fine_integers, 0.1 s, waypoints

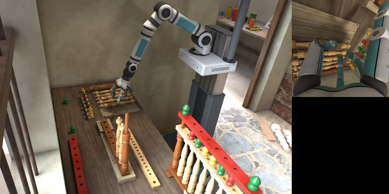R 651 -61 109, 40 -4 -92, 74 -58 35, 39, tips 0 -28 147, 111 -36 131, 16 22 146, -16 22 146, -110 -35 132. Base. Camera 1078 1321 1004, -37 -77 -52, -92 39 7
65114,-6128,10904,25643,13012,5028,3922,0,-2784,14656,11110,-3634,13079,1591,2208,14640,-1633,2247,14617,-10952,-3528,13232,0,0,0

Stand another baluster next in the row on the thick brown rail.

63418,-7585,9904,28264,9570,3803,3944,0,-2805,14634,11243,-3670,12951,1593,2193,14644,-1645,2279,14629,-11294,-3643,12885,18,30,0
